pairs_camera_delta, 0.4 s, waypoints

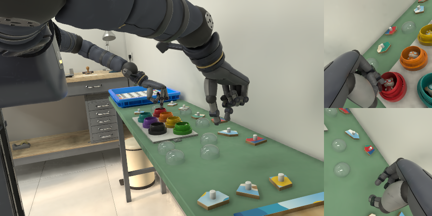R 137 20 602, 8 97 22, 74 -20 65, 12, tips 15 28 124, 15 66 125, 7 44 74, -10 41 66, -21 39 60. L -3 -8 1179, 25 97 4, -94 24 23, 0, tips 21 -44 80, 18 -48 124, 6 -43 74, -10 -40 66, -22 -39 60. Base. Camera 301, -8 -97 -22

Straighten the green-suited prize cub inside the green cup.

R: position x=+0 y=+0 z=+0 grip=+1 thumb thumb_x=+0 thumb_y=+0 thumb_z=+0 index index_x=+0 index_y=+0 index_z=+0 middle middle_x=+0 middle_y=+0 middle_z=+0 ring ring_x=+0 ring_y=+0 ring_z=+0 little little_x=+0 little_y=+0 little_z=+0 | L: position x=+0 y=+7 z=+1 rotation rx=+0.1 ry=+0.0 rz=-0.1 thumb thumb_x=+0 thumb_y=+0 thumb_z=+1 index index_x=+0 index_y=-1 index_z=+1 middle middle_x=+0 middle_y=+0 middle_z=+0 ring ring_x=+0 ring_y=+0 ring_z=+0 little little_x=+0 little_y=+0 little_z=+0 | base forward=+0 left=+0 turn_left=+0.0
